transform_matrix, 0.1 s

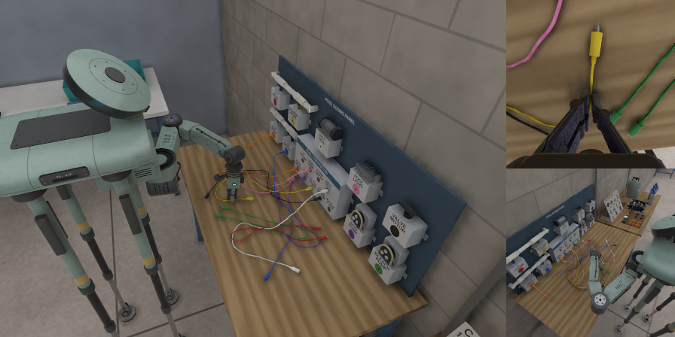R 510 47 22, -8 2 -100, -21 -98 0, 3. Base. Camera 216 -988 1072, 28 72 -63, 93 -36 0
matrix: 0.974 -0.211 -0.082 0.510 -0.210 -0.978 0.018 0.047 -0.084 0.000 -0.996 0.022; gripper: 0.003
base: 0.000 0.000 0.000

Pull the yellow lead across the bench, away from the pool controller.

matrix: 0.974 -0.210 -0.081 0.509 -0.210 -0.978 0.019 0.048 -0.083 -0.001 -0.997 0.014; gripper: 0.000
